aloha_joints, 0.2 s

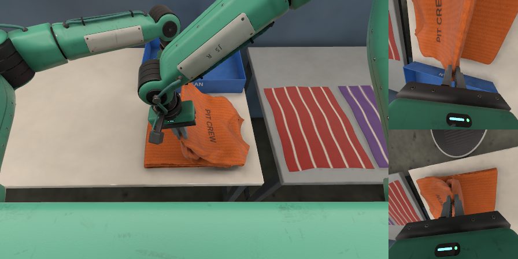R joints 118 -2 -122 111 -69 63 97, 408 35 194, 0 -20 -98, 0 98 -20, 7. L joints 86 25 -92 88 91 -76 -117, 633 38 194, 1 -20 -98, -1 98 -20, 8. Torso joints 689. Base. Head 0 57. Camera 126 1 666, 54 0 -84, 0 -100 0
[1.506, 0.432, -1.602, 1.530, 1.595, -1.323, -2.042, 0.07, 2.055, -0.042, -2.136, 1.940, -1.205, 1.096, 1.699, 0.06, 0.689, 0.000, 0.000, 0.000, -0.002, 1.000]

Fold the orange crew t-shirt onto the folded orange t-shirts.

[1.496, 0.447, -1.599, 1.536, 1.594, -1.312, -2.053, 0.07, 2.045, -0.062, -2.137, 1.921, -1.201, 1.103, 1.700, 0.07, 0.689, 0.000, 0.000, 0.000, -0.002, 1.000]
